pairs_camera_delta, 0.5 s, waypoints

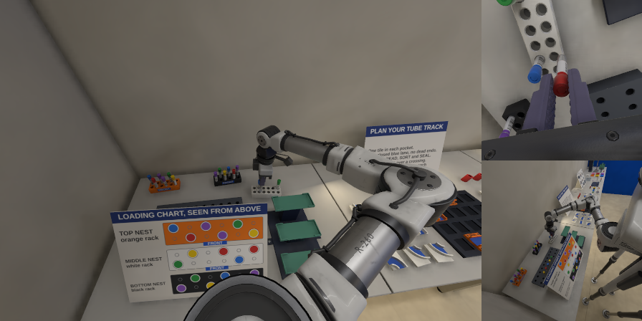R 90 87 714, -2 74 67, -1 67 -74, 15. Base. Camera 1466, 0 -74 -67

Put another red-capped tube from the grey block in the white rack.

position x=+20 y=-5 z=+12 rotation rx=+0.2 ry=+0.2 rz=-0.2 grip=-4 | base forward=+0 left=+0 turn_left=+0.0
